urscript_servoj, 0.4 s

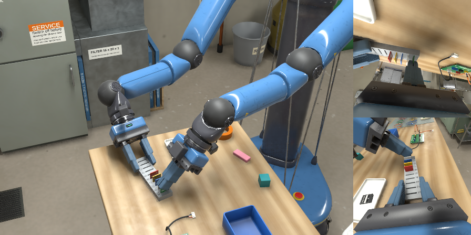R joints 18 37 62 57 -81 105, 724 -232 870, 48 72 -50, 83 -56 0, 39. L joints -25 56 39 7 -53 -11, 783 -140 892, 56 -38 -74, 56 83 0, 1. Torso joints 578. Camera 1456 204 1707, -71 -33 -62, -43 90 1
servoj([0.3166, 0.6379, 1.0801, 1.0003, -1.4089, 1.8397]) # right
rq_move(150) # right
servoj([-0.4391, 0.9726, 0.6794, 0.1307, -0.9240, -0.1881]) # left
rq_move(253) # left
set_torso([0.578])

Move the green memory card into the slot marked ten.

servoj([0.3166, 0.6355, 1.0864, 1.0000, -1.4107, 1.8424]) # right
rq_move(88) # right
servoj([-0.4378, 0.9673, 0.6889, 0.1311, -0.9276, -0.1892]) # left
rq_move(234) # left
